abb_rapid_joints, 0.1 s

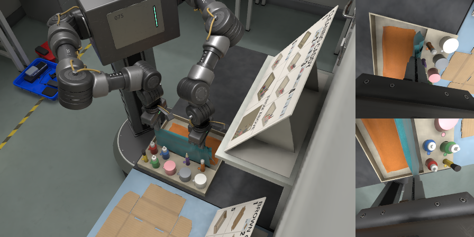R joints 101 11 -109 116 -70 3 -22, 429 -85 136, 0 1 -100, 58 -82 -1, 2. L joints 102 -5 -122 69 -63 23 21, 587 26 136, 0 0 -100, 58 -82 0, 3. Torso joints 752. Base. Camera 1226 -292 1253, -57 21 -80, 44 89 -8
T_ROB_R: MoveAbsJ [101.2,11.5,-109.5,115.9,-69.5,2.6,-22.3], vmax, fine, tool0;
T_ROB_R: g_MoveTo 2.4;
T_ROB_L: MoveAbsJ [102.4,-4.8,-122.2,69.0,-62.5,23.1,21.3], vmax, fine, tool0;
T_ROB_L: g_MoveTo 2.8;
Set_torso [752.2];
Set_base [0.0,0.0,0.0];

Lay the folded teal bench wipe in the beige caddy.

T_ROB_R: MoveAbsJ [99.2,10.2,-110.2,115.2,-69.1,0.5,-21.7], vmax, fine, tool0;
T_ROB_R: g_MoveTo 1.9;
T_ROB_L: MoveAbsJ [101.0,-3.7,-122.3,70.8,-61.7,20.9,21.8], vmax, fine, tool0;
T_ROB_L: g_MoveTo 0.0;
